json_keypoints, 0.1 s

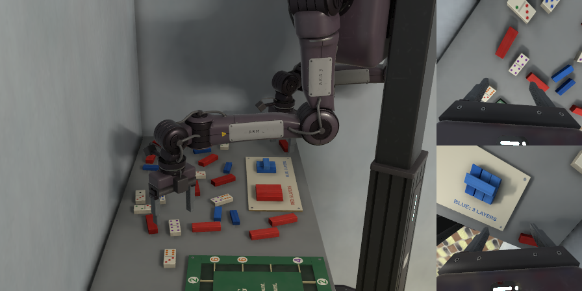R 295 -135 53, 0 0 -100, 88 -48 0, 90. L 322 439 76, 0 0 -100, -34 -94 0, 90. Base. Camera -407 1426 813, 47 -78 -41, -85 -52 0
{"right": {"points": [295.3, -135.2, 173.3, 247.0, -108.4, 53.5, 343.4, -160.9, 53.2]}, "left": {"points": [322.1, 439.2, 196.0, 303.8, 387.6, 75.9, 340.6, 490.9, 76.0]}, "base": [0.0, 0.0, 0.000]}

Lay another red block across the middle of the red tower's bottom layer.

{"right": {"points": [309.9, -185.2, 167.8, 268.8, -148.3, 48.0, 351.0, -221.0, 47.7]}, "left": {"points": [322.3, 439.2, 196.0, 303.9, 387.6, 75.9, 340.7, 490.9, 76.0]}, "base": [-0.1, 0.1, 0.000]}
